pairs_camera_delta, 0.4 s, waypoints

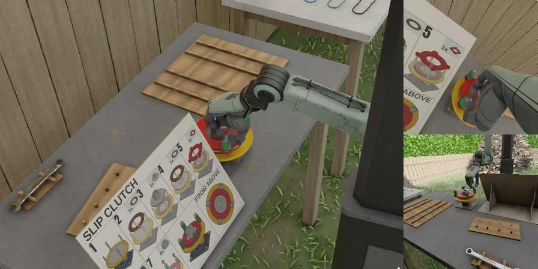R 64 9 1446, 5 72 69, -74 -43 51, 7, tips 21 36 129, 25 71 131, 8 54 76, -13 52 68. Base. Camera 1149, -6 -72 -69

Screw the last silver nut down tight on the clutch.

position x=+2 y=+2 z=+0 rotation rx=+1.6 ry=+20.7 rz=+19.1 grip=-7 thumb thumb_x=+3 thumb_y=+16 thumb_z=-8 index index_x=+2 index_y=-14 index_z=-8 middle middle_x=+0 middle_y=-1 middle_z=+1 ring ring_x=+0 ring_y=+0 ring_z=+0 | base forward=+0 left=+0 turn_left=+0.0
